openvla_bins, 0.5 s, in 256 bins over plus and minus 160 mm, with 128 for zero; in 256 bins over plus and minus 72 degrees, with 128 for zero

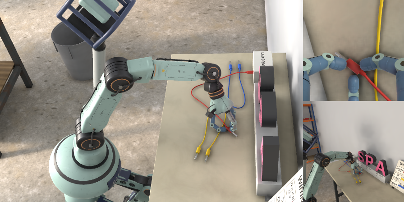R 311 114 1699, 37 89 28, -34 -15 93, 25, tips 0 -21 133, 17 10 132, -18 10 132. Base. Camera 2227, -14 -67 -73

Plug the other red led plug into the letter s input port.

125 126 131 127 123 121 26 128 133 128 124 126 128 131 127 128 128 128 128
